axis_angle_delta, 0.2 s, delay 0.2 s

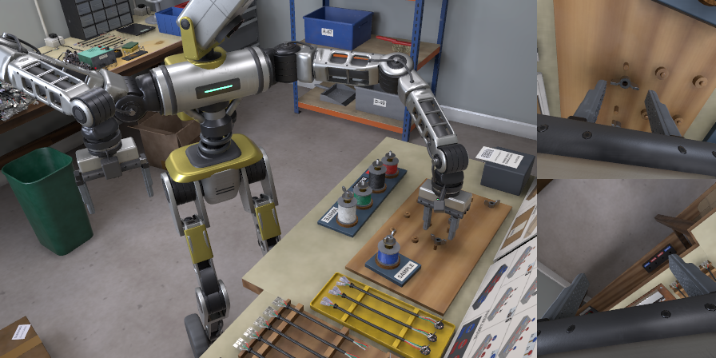R 352 -305 291, 0 0 -100, 0 100 0, 110. L 525 403 54, 0 0 -100, -89 -45 0, 54. Base. Camera 1229 -304 868, -77 29 -56, 39 92 -7

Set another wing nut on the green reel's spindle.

right position: 0.0 0.0 0.0
left position: 0.3 0.0 -2.4; rotation: -0.16 -0.18 -0.97 2.1
base: 0.0 0.0 0.0
